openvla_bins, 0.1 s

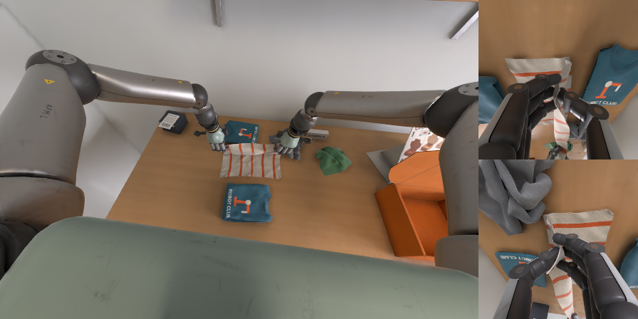R 200 -54 783, -15 39 91, -12 91 -40, 0, tips 0 -4 143, 23 1 145, 0 11 148, -23 1 145. L -81 -66 781, 18 43 88, 12 -90 42, 0, tips 0 5 143, 23 -5 145, 0 -11 147, -23 -5 145. Base. Head 7 57. Camera 1566, 0 -54 -84

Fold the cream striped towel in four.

128 136 130 128 129 128 0 128 128 128 128 128 128 128 128 128 128 128 128 128 137 130 129 127 128 0 128 128 128 128 128 128 128 128 128 128 128 128 128 128 128 128 128
